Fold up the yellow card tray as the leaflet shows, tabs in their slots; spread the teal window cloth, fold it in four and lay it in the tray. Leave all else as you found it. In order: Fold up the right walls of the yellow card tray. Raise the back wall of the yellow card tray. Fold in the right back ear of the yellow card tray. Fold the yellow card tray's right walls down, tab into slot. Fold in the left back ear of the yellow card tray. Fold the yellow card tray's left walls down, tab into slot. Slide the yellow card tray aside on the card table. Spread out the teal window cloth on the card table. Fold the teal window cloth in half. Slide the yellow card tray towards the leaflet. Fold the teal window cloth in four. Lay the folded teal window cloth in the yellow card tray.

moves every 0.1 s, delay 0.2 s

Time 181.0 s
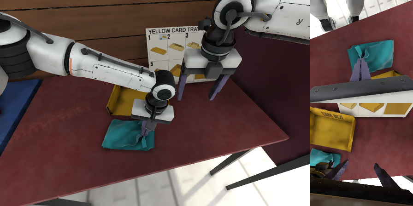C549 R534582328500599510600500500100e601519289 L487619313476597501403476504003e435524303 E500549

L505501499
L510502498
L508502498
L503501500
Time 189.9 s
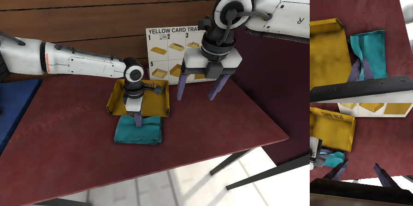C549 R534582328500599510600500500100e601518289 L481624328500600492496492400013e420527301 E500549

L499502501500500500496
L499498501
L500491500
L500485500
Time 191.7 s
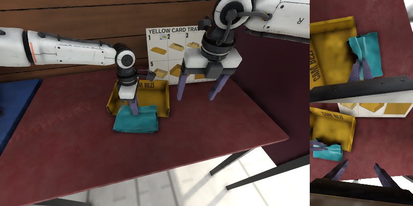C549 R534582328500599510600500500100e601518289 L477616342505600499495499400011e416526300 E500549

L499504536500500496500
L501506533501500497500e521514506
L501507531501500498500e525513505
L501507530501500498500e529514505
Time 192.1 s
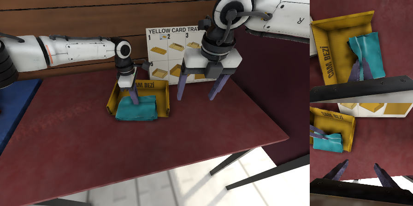C549 R534582328500599510600500500100e601518289 L476618359513599498495499400011e424533302 E500549

L501507529
L501505519
hold
L499500502501500500500
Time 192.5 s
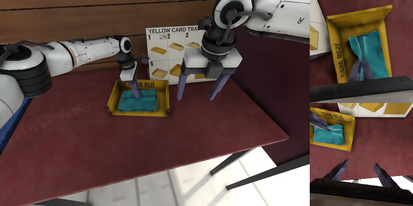C549 R534582328500599510600500500100e601518289 L477620370515599498494499400011e437540303 E500549

hold
hold
L500500500500500500534
hold
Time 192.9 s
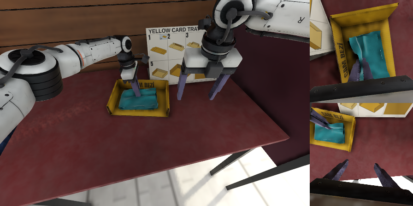C549 R533582328500599510600500500100e601518289 L477620371515599499495500400011e437540303 E500549

hold
hold
hold
hold
L500499500
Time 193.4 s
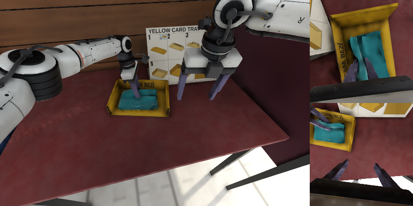C549 R534582328500599510600500500100e601518289 L477620371515599499495500400045e437540303 E500549

L500491501
L500481503
L500473503
L501468501
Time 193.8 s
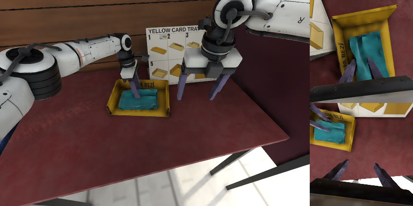C549 R534582328500599510600500500100e601518289 L476616371515599499495500400045e437538303 E500549

L498464496500498500500
L494460490500496500500
L486464480499493501500e464468493
L478473470498489502500
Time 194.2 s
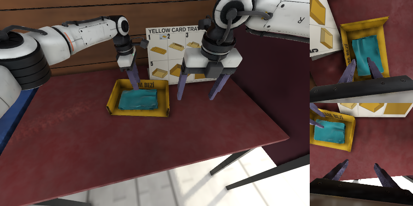C549 R534582328500599510600500500100e601518289 L475600370515599500498501400045e431528303 E500549

L472479462498485502500
L469480458498484503500
L468479457498483503500e456476475
L468479457497483503500e460478472
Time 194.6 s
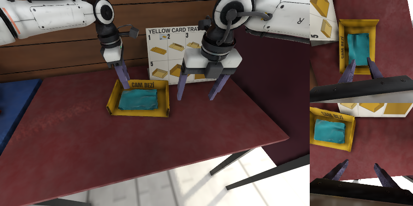C549 R534582328500599510600500500100e601518289 L464590354511599502518500402045e409516295 E500549

L468480456497483503500e463482470
L467480456497482503500e466485469
L467479457497482503500e468488467
L467479457497483503500e470491466
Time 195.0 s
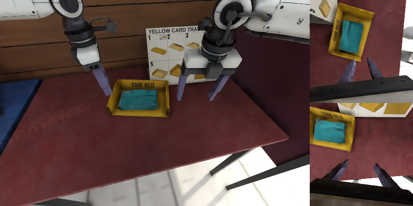C549 R534582328500599510600500500100e601519289 L450580335506600503543500410045e392508281 E500549

L467480456497483503500
L468479456497483504500
L476485468497487503500
L490494486
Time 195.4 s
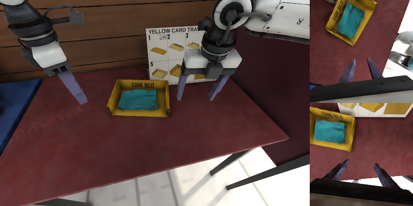C549 R534582328500599510600500500100e601519289 L436571316501600502565500424045e379506265 E500549

hold
hold
hold
hold
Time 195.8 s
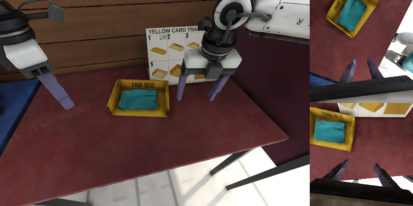C549 R534582328500599510600500500100e601519289 L433570312500600500569500427045e377506263 E500549

hold
hold
hold
hold
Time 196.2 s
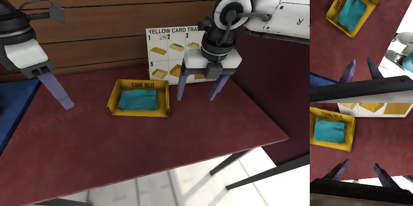C549 R534582328500599510600500500100e601518289 L433570312500600500569500427045e377506263 E500549

hold
hold
hold
hold
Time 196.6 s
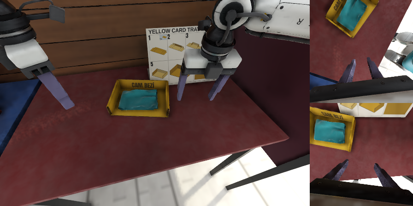C549 R534582328500599510600500500100e601518289 L433570313500600500569500427045e377506263 E500549

done
